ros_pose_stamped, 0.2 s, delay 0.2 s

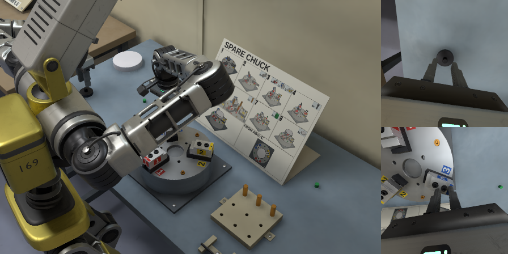R 379 29 142, 0 0 -100, -24 97 0, 20. L 272 455 57, 0 0 -100, 16 -99 0, 34. Base. Camera -145 -853 1032, 41 61 -68, 82 -57 -1
right_pose: {position: {x: 0.3785, y: 0.0293, z: 0.1418}, orientation: {x: -0.121, y: 0.993, z: 0.000, w: 0.002}}
right_gripper: {position: 0.0199}
left_pose: {position: {x: 0.2719, y: 0.4550, z: 0.0574}, orientation: {x: -0.997, y: -0.082, z: 0.002, w: 0.002}}
left_gripper: {position: 0.0339}
base: {forward: 0.0000, left: 0.0000, turn_left: 0.000}

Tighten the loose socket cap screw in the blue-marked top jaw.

right_pose: {position: {x: 0.3752, y: 0.0338, z: 0.1419}, orientation: {x: -0.543, y: 0.840, z: 0.001, w: 0.001}}
right_gripper: {position: 0.0254}
left_pose: {position: {x: 0.2720, y: 0.4550, z: 0.0576}, orientation: {x: -0.997, y: -0.082, z: 0.001, w: 0.002}}
base: {forward: -0.0001, left: 0.0000, turn_left: 0.000}
